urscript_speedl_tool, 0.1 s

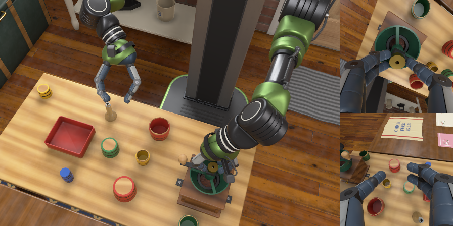R -123 721 475, -5 57 -82, -100 0 6, 38, tips 0 -28 145, 12 27 147, -12 27 147. L 135 782 303, 1 100 0, -99 1 -10, 27, tips 0 25 146, 12 -18 147, -12 -20 147. Base. Camera 990, 2 86 51, 100 -3 0

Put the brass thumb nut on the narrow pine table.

speedl(in_tool([0.000, 0.000, 0.000, 0.00, 0.00, 0.00]), a=5) # right
rq_move(178) # right
set_thumb([0.000, 0.000, 0.000]) # right
set_index([0.000, 0.000, 0.000]) # right
set_middle([0.000, 0.000, 0.000]) # right
speedl(in_tool([-0.003, -0.004, 0.004, -0.04, 0.01, 2.07]), a=5) # left
rq_move(209) # left
set_thumb([0.000, -0.046, 0.010]) # left
set_index([0.000, 0.055, 0.000]) # left
set_middle([0.000, 0.072, -0.001]) # left
set_base([0.000, 0.000, 0.00])
